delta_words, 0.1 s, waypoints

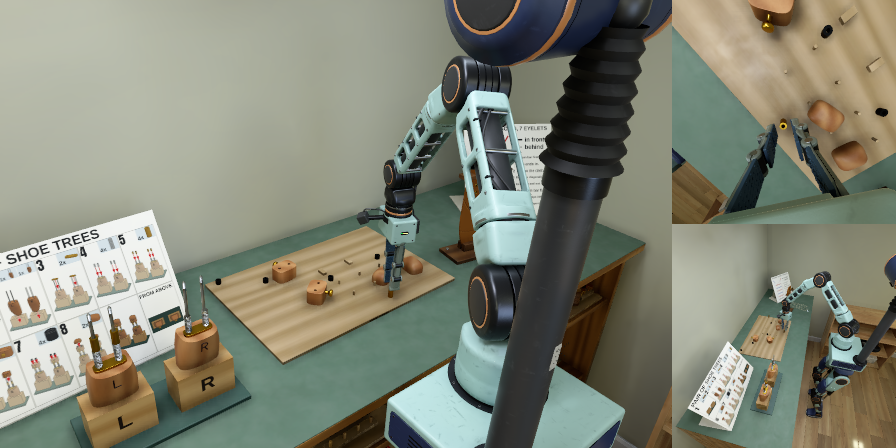R 161 749 1136, 0 100 -1, -26 0 96, 26. Base. Camera 811, 1 47 88, 100 -3 0

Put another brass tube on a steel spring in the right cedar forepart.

R down 22 near 1 tipaway 0 B500500500
